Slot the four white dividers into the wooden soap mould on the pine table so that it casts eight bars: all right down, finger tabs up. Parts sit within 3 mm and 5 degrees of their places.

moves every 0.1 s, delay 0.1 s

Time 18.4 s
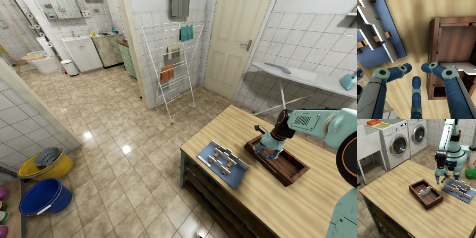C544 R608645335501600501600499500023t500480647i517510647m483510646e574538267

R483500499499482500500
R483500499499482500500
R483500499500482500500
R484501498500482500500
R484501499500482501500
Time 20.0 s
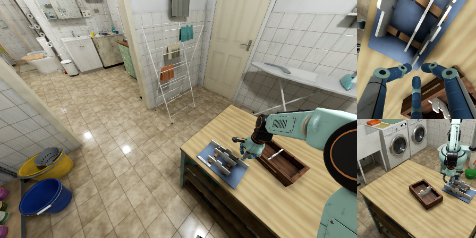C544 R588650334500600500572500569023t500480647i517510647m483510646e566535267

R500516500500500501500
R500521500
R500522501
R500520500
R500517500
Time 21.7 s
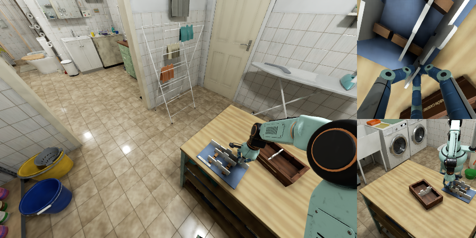C544 R588662334499600500572500569008t500488648i510506648m490507647e569541273

Rt500514493i485490490m514491491
Rt500528484i474483477m527484477
R500498500t500535475i467479464m534480465
R500490500501500501500t500533476
R501479500502500502500m532480467
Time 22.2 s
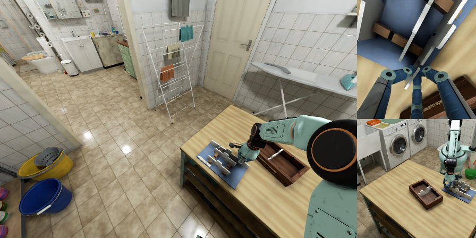C544 R588662334499600500572501569000t500491646i504505646m494505644e568540272

R502465500503500503500t500531477i467478464
R504456499503500504500
R514458497502502503500
R527466496501504501500
R539480495500506500500
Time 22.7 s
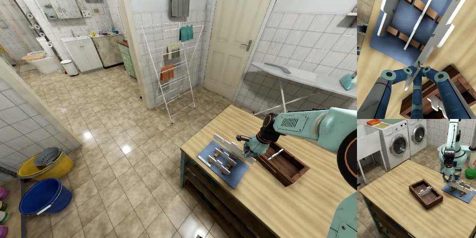C544 R591644333495600505573501569000t500491646i504505646m495505644e568532264

R546493494500506501500
R548500493500506501500
R550501492501507500500
R549501492501506500500
R549501493501506500500
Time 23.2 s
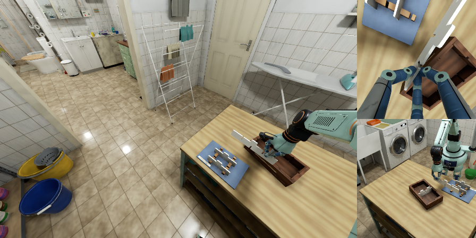C544 R618639329494600506581501559000t500491646i504505646m495505644e580536262

R548502493500507500500
R549501493501507500500
R549502493501506500500
R545504493501506500500
R531508495
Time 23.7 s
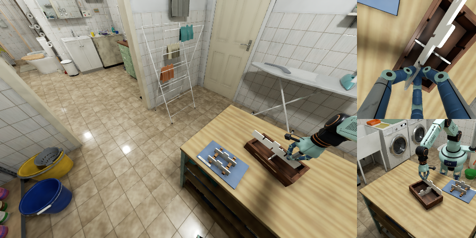C544 R644640326494599508587502549000t500491646i504505646m495505644e594547262

R518511497500502499500
R507508499
hold
R500500500
R500500500501500500500
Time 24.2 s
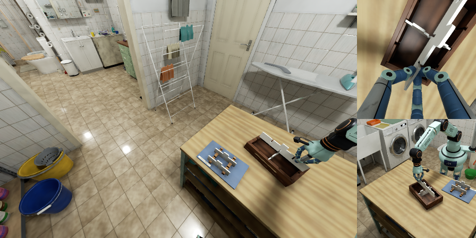C544 R651643324494600508589501546000t500491646i504505646m494505644e597550263

hold
hold
R499503501501500500500
R499507501
R499509501501500500500
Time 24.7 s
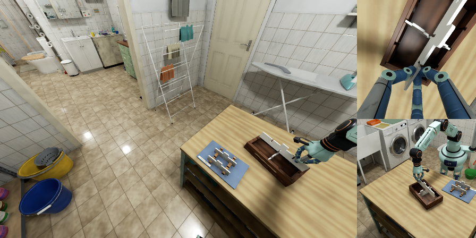C544 R651645325495599509589501546000t500491646i504505646m494505644e597550263

R499510500
R499510500
R500508500
R501506499
R501505498
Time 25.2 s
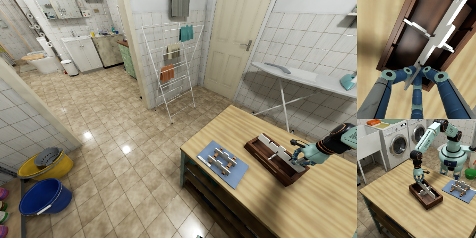C544 R651649325495599510589500546000t500491646i504505646m494505644e597551264

R501505499
R500506500499500499500
R499508501498500499500
R499510501
R500512501499500500500
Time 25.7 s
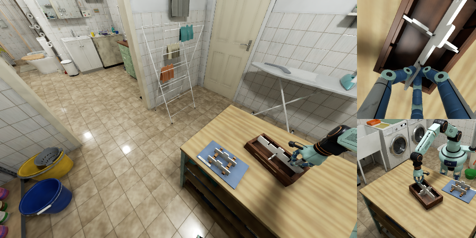C544 R651653324495600508589500546000t500491646i504505646m494505644e598554265

R500514500
R500515500
R500513500500500499500
R499507500
hold
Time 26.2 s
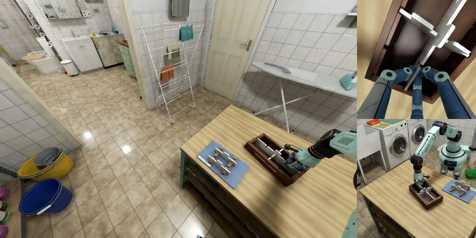C544 R651660324496600507589500546000t500491646i504505646m494505644e599557266

R500500500
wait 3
Rt500517490i481487484m518488486
Rt500500499i499500500m501500500
Rt500498500i502501500m498501500
Rt500496500i503502500m497502500
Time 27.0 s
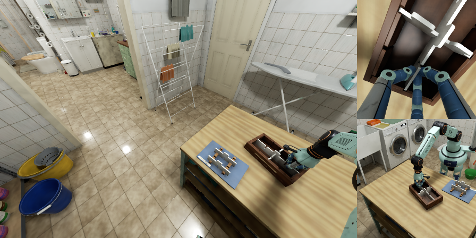C544 R651660325496600507589500546003t500489646i505506646m493506645e599557266

Ri503501499
Rt500498500
Ri502501500
hold
Ri503501500m499500500
Rt500499500i504501500m497500501
Rm496500501
